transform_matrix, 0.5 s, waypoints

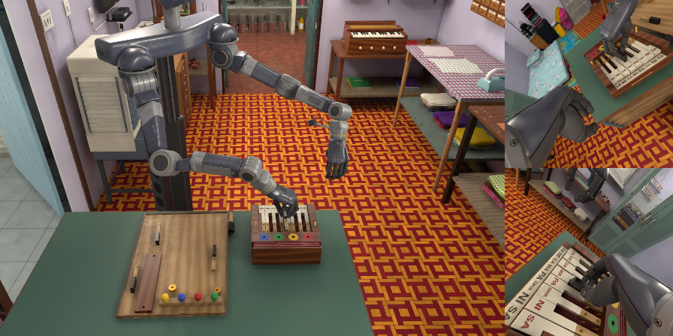R 626 -42 929, 6 2 -100, 73 68 6, 7, tips 15 35 125, 24 57 125, 6 57 126, -10 43 55, -22 42 51. L 647 198 991, -13 5 -99, -64 76 12, 20, tips 15 -29 124, 21 -64 125, 4 -64 126, -12 -65 122, -28 -67 109. Base. Camera 1282 -954 1890, -55 62 -56, 75 67 0
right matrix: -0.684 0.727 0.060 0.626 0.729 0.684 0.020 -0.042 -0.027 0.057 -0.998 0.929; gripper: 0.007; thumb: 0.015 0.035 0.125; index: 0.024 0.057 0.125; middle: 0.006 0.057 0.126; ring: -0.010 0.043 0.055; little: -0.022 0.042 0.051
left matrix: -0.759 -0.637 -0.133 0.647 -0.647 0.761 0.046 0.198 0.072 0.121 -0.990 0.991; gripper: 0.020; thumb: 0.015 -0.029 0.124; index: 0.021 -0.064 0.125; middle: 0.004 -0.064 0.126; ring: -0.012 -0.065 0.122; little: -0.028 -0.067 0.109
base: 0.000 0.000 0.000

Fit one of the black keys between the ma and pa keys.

right matrix: -0.684 0.727 0.060 0.625 0.729 0.684 0.020 -0.041 -0.027 0.058 -0.998 0.918; gripper: 0.000; thumb: 0.016 0.048 0.120; index: 0.023 0.050 0.123; middle: 0.006 0.050 0.123; little: -0.022 0.042 0.050
left matrix: -0.759 -0.637 -0.134 0.646 -0.647 0.761 0.045 0.199 0.073 0.121 -0.990 0.991; thumb: 0.015 -0.030 0.125; middle: 0.004 -0.065 0.125
